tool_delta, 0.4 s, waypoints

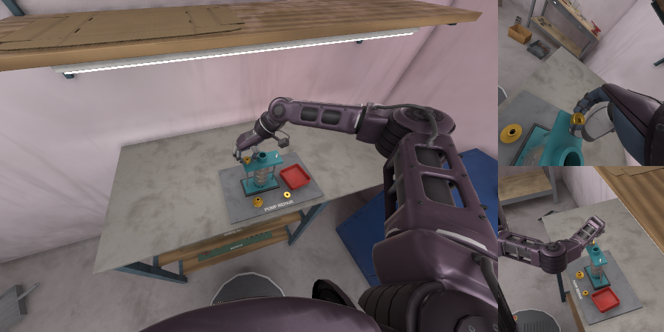R -7 427 366, -1 100 0, -100 -1 -9, 21, tips 13 22 105, 20 53 105, 6 58 106, -9 36 47, -18 35 43. Base. Head -7 52. Camera 1523, 0 78 62, 100 0 0

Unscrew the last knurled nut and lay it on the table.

R498500501501500500513t500495500i500511500m499504500r500499504l500499503 B500500500
